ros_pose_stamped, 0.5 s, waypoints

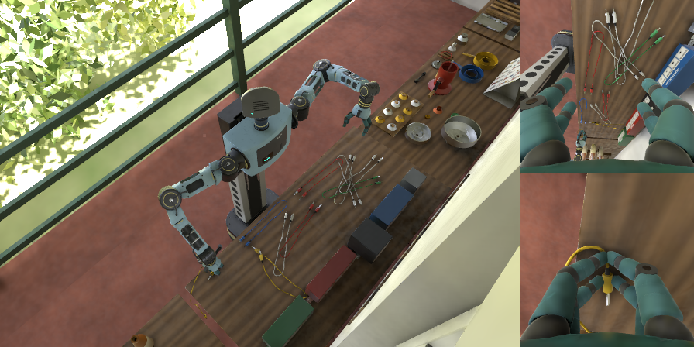R 211 -523 817, -1 5 -100, 96 26 0, 0, tips 19 -5 131, 19 5 132, -19 12 131, -19 -12 131. L 299 410 1135, 4 -25 -97, 98 17 0, 88, tips 19 52 131, 19 -52 131, -19 -52 131, -19 52 131. Base. Camera 824 -714 2594, -40 35 -85, 71 70 -5
right_pose: {position: {x: 0.2109, y: -0.5229, z: 0.8168}, orientation: {x: -0.607, y: -0.794, z: -0.015, w: 0.018}}
right_gripper: {position: 0.0000}
right_thumb: {thumb_x: 0.0186, thumb_y: -0.0045, thumb_z: 0.1310}
right_index: {index_x: 0.0186, index_y: 0.0050, index_z: 0.1321}
right_middle: {middle_x: -0.0186, middle_y: 0.0125, middle_z: 0.1311}
right_ring: {ring_x: -0.0186, ring_y: -0.0117, ring_z: 0.1310}
left_pose: {position: {x: 0.2992, y: 0.4103, z: 1.1355}, orientation: {x: 0.637, y: 0.760, z: -0.084, w: 0.098}}
left_gripper: {position: 0.0878}
left_thumb: {thumb_x: 0.0186, thumb_y: 0.0520, thumb_z: 0.1314}
left_index: {index_x: 0.0186, index_y: -0.0519, index_z: 0.1309}
left_middle: {middle_x: -0.0186, middle_y: -0.0520, middle_z: 0.1309}
left_ring: {ring_x: -0.0186, ring_y: 0.0517, ring_z: 0.1310}
base: {forward: 0.0000, left: 0.0000, turn_left: 0.000}

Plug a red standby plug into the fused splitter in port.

right_pose: {position: {x: 0.2116, y: -0.5235, z: 0.8173}, orientation: {x: -0.607, y: -0.794, z: -0.015, w: 0.018}}
right_thumb: {thumb_x: 0.0185, thumb_y: 0.0180, thumb_z: 0.1176}
right_index: {index_x: 0.0186, index_y: -0.0283, index_z: 0.1087}
right_middle: {middle_x: -0.0186, middle_y: -0.0190, middle_z: 0.1122}
right_ring: {ring_x: -0.0186, ring_y: 0.0192, ring_z: 0.1122}
left_pose: {position: {x: 0.2998, y: 0.4097, z: 1.1360}, orientation: {x: 0.637, y: 0.760, z: -0.084, w: 0.098}}
left_gripper: {position: 0.0883}
left_thumb: {thumb_x: 0.0186, thumb_y: 0.0523, thumb_z: 0.1314}
left_index: {index_x: 0.0186, index_y: -0.0523, index_z: 0.1309}
left_middle: {middle_x: -0.0186, middle_y: -0.0524, middle_z: 0.1308}
left_ring: {ring_x: -0.0186, ring_y: 0.0523, ring_z: 0.1309}
base: {forward: 0.0000, left: 0.0002, turn_left: 0.000}
